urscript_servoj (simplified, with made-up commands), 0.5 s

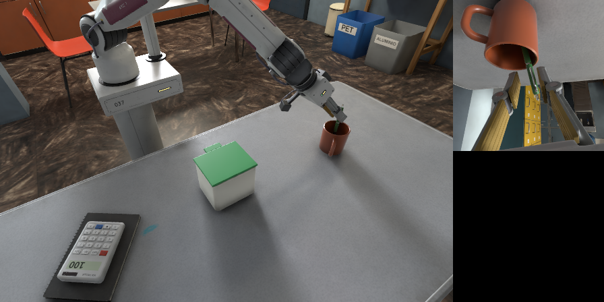R joints -31 58 68 58 32 81, 640 509 860, 22 65 -73, -97 16 -16, 29. Camera 1040 -100 1335, -64 34 -69, 51 86 -5
servoj([-0.5326, 1.0159, 1.1909, 1.0145, 0.5523, 1.4102])
rq_move(204)

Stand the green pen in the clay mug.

servoj([-0.5150, 0.9355, 1.2594, 0.9992, 0.5704, 1.4156])
